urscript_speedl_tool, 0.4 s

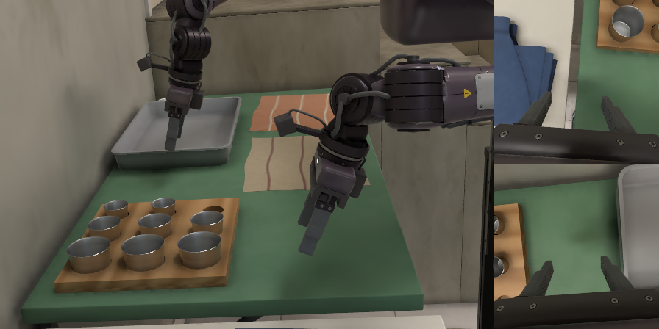R -192 447 1352, -28 96 1, 6 1 100, 72. L 51 443 868, -39 92 2, 6 0 100, 75. Base. Camera 556, -3 36 93, 100 8 0

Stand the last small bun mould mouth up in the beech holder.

speedl(in_tool([0.054, 0.155, 0.012, 0.00, 0.04, 0.02]), a=5) # right
rq_move(88) # right
speedl(in_tool([0.000, 0.001, 0.000, 0.00, 0.00, 0.00]), a=5) # left
rq_move(81) # left
set_base([0.000, 0.000, 0.000])
